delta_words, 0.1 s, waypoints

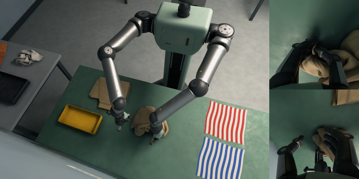R -188 1129 350, -1 100 0, 34 0 94, 55, tips 0 -38 145, 23 35 146, 0 35 146, -23 35 146. L 26 1260 297, -1 100 1, -87 -1 49, 1, tips 0 11 145, 23 2 145, 0 -8 147, -23 -13 146. Base. Camera 1280, -9 88 47, 100 10 0

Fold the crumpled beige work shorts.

R right 20 down 10 near 10 close 9t500505500i500495500m500495500r500495500 L right 2 up 2 near 2 tipaway 1 ccw 1 tipleft 1 close 1t500474484i500512493m500516493r500512495 B499500500
